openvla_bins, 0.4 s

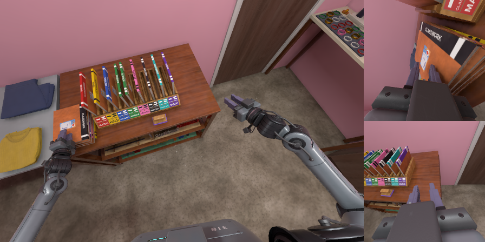R 224 -100 612, -44 -58 69, 87 -46 18, 28. L -617 69 703, -42 -64 64, 16 64 75, 27. Base. Camera 790, 0 -36 -93

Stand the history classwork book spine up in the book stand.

128 128 128 128 128 128 75 138 152 112 128 128 128 75 128 128 128
